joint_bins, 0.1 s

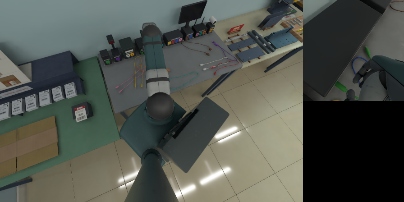R joints 40 77 56 36 80, 598 -411 53, 42 42 -80, -32 -76 -57, 9, tips 18 30 106, 18 64 108, 7 44 74. Torso joints 778. Base. Head -46 69. Camera -21 132 903, 25 -26 -93, -72 -69 0

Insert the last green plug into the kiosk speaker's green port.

129 124 133 127 127 24 128 128 128 128 128 128 128 128 128 128 128 128 128 128 128
